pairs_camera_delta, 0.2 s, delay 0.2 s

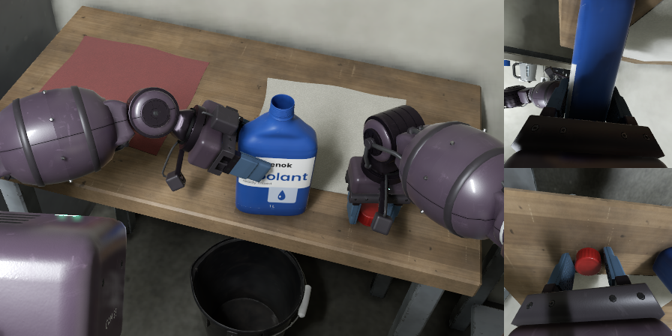R 193 70 960, -5 68 73, -100 -2 -5, 49. L 10 -21 896, 89 34 32, 3 -73 68, 57. Camera 1519, 5 -68 -73

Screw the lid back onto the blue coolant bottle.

R: position x=+2 y=-19 z=-21 rotation rx=+0.1 ry=+0.1 rz=+0.0 grip=+18 | L: position x=+0 y=+0 z=+0 rotation rx=+0.1 ry=+0.0 rz=+0.0 grip=-6
